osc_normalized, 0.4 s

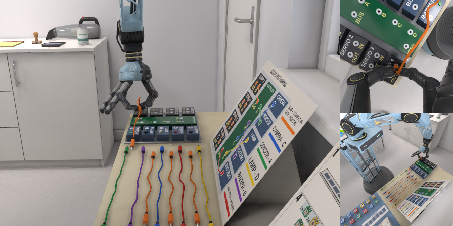R 632 360 38, -1 -23 -97, -99 -15 4, 4, tips 0 -15 157, 30 127 155, 0 12 160, -30 126 155. Base. Camera 339 -862 463, 30 89 -33, 95 -33 -2

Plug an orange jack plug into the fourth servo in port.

[0.001, 0.003, 0.078, 0.000, 0.000, 0.000, 0.89, 0.000, -0.030, 0.009, 0.000, 0.000, 0.000, 0.000, 0.047, 0.012, 0.000, 0.000, 0.000, 0.000, 0.000, 0.000]
